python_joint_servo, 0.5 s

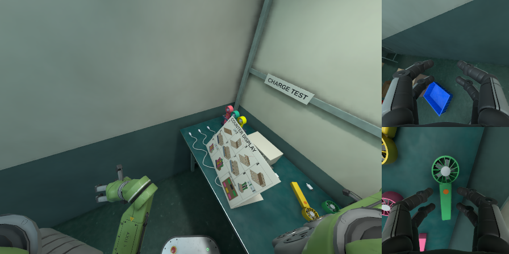R joints 74 24 29 49 35 -115 22, 230 -744 58, -1 -15 -99, 54 -84 12, 45, tips 18 -31 147, 18 30 147, -18 31 146, -18 -30 147. L joints -17 -33 24 138 -6 -140 159, 321 338 211, 28 77 -58, 59 -61 -53, 45, tips 18 30 147, 18 -31 147, -18 -31 147, -18 31 147. Torso joints 721. Base. Camera 113 -3 771, 71 -1 -70, -2 -100 0
right.servo_j([1.283, 0.418, 0.510, 0.849, 0.615, -2.003, 0.379])
right.gripper.move(0.045)
right.move_thumb(0.018, -0.031, 0.147)
right.move_index(0.018, 0.030, 0.147)
right.move_middle(-0.018, 0.031, 0.146)
right.move_ring(-0.018, -0.030, 0.147)
left.servo_j([-0.291, -0.578, 0.414, 2.404, -0.101, -2.438, 2.775])
left.gripper.move(0.045)
left.move_thumb(0.018, 0.030, 0.147)
left.move_index(0.018, -0.031, 0.147)
left.move_middle(-0.018, -0.031, 0.147)
left.move_ring(-0.018, 0.031, 0.147)
torso.move(0.721)
base.move(0.000, 0.000, 0.000)

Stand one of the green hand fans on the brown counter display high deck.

right.servo_j([1.285, 0.469, 0.409, 0.794, 0.538, -1.852, 0.305])
right.gripper.move(0.043)
right.move_thumb(0.019, -0.029, 0.146)
right.move_index(0.018, 0.029, 0.146)
right.move_middle(-0.018, 0.029, 0.146)
right.move_ring(-0.018, -0.030, 0.146)
left.servo_j([-0.290, -0.578, 0.414, 2.404, -0.101, -2.437, 2.775])
left.move_index(0.018, -0.030, 0.147)
left.move_ring(-0.018, 0.030, 0.147)
